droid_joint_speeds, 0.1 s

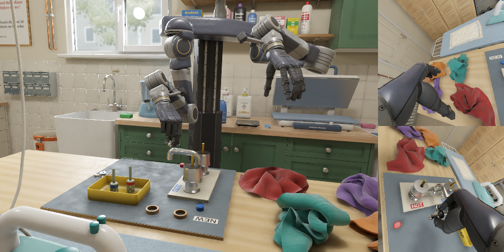R joints 79 -8 -39 122 25 -93 -49, 357 -292 129, 0 0 -100, 97 26 0, 8, tips 15 30 124, 16 61 125, 6 44 64, -10 41 57, -22 41 52. L joints 10 82 -73 86 45 -93 68, 546 -16 310, 0 0 -100, -100 0 0, 96, tips 15 12 123, 21 -106 124, 4 -106 125, -13 -107 122, -28 -104 102. Torso joints 721. Base. Camera 1223 -492 352, -94 28 -18, 28 96 3

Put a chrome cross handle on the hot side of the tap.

[-0.51, 0.23, -0.60, 0.15, -0.42, 0.11, 1.05, 1.00, 0.000, 0.000, 0.000, 0.000, 0.000, 0.000, 0.000, 0.000, 0.000, 0.000, 0.000, 0.000, 0.000, 0.000, 0.000, -0.01, 0.00, 0.00, -0.01, 0.00, 0.00, 0.00, 0.00, 0.000, 0.000, 0.000, 0.000, 0.000, 0.000, 0.000, 0.000, 0.000, 0.000, 0.000, 0.000, 0.000, 0.000, 0.000, 0.000, 0.000, 0.000, 0.00]
